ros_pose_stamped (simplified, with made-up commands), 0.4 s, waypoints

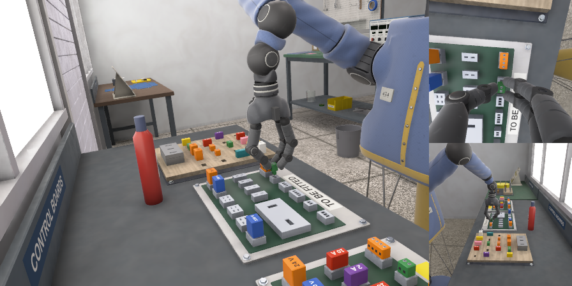R 612 77 1007, -3 -1 -100, -100 -6 3, 8, tips 0 -15 175, 15 14 178, -15 16 177. Base. Camera 932 838 1330, -21 -93 -30, -96 25 -11
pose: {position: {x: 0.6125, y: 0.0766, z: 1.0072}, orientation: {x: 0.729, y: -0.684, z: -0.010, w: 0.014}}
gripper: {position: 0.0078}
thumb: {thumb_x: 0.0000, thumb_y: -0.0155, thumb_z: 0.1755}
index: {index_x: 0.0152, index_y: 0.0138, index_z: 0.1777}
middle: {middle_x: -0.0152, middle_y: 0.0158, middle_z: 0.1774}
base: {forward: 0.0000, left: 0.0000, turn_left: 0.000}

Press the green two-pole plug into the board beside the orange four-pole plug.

pose: {position: {x: 0.6124, y: 0.0762, z: 1.0041}, orientation: {x: 0.729, y: -0.684, z: -0.010, w: 0.012}}
gripper: {position: 0.0000}
thumb: {thumb_x: 0.0000, thumb_y: 0.0006, thumb_z: 0.1685}
index: {index_x: 0.0152, index_y: -0.0002, index_z: 0.1726}
middle: {middle_x: -0.0152, middle_y: 0.0008, middle_z: 0.1714}
